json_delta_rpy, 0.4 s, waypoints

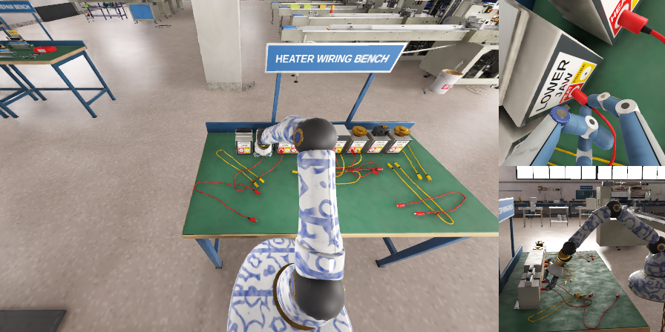R 706 78 51, 53 -2 -85, -85 -2 -53, 22, tips 0 28 99, 9 12 145, -9 11 144. Base. Head 0 49. Camera 16 151 711, 66 0 -75, 0 -100 0

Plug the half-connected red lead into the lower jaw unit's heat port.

{"arm": {"position": {"x": -9.2, "y": -1.2, "z": -4.8}, "rotation": {"roll": -0.1, "pitch": -0.5, "yaw": 0.0}, "grip": 0.01, "thumb": {"thumb_x": 0.0, "thumb_y": 0.0, "thumb_z": 3.0}, "index": {"index_x": -6.1, "index_y": -6.1, "index_z": -3.4}, "middle": {"middle_x": 7.8, "middle_y": -7.2, "middle_z": -4.4}}, "base": {"forward": 0.2, "left": 0.0, "turn_left": 0.0}}
